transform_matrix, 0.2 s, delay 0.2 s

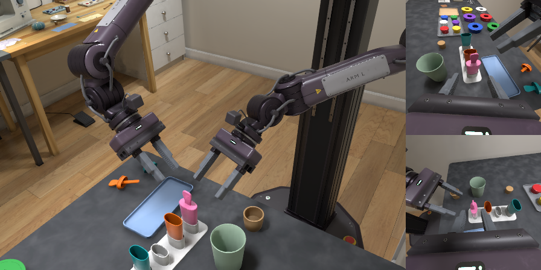R 561 -81 157, -5 75 -66, 100 7 0, 35. L 495 -18 103, 78 -16 -60, -19 -98 0, 68. Camera 920 367 660, -59 -55 -59, -65 75 -5
right matrix: -0.046 0.998 -0.051 0.561 0.660 0.069 0.748 -0.081 0.750 0.001 -0.661 0.157; gripper: 0.035
left matrix: 0.592 -0.193 0.782 0.495 -0.115 -0.981 -0.155 -0.018 0.798 0.002 -0.603 0.103; gripper: 0.068

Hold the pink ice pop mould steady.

right matrix: -0.046 0.998 -0.051 0.560 0.660 0.069 0.748 -0.077 0.749 0.001 -0.662 0.153
left matrix: 0.592 -0.193 0.782 0.501 -0.115 -0.981 -0.156 -0.018 0.798 0.003 -0.603 0.098
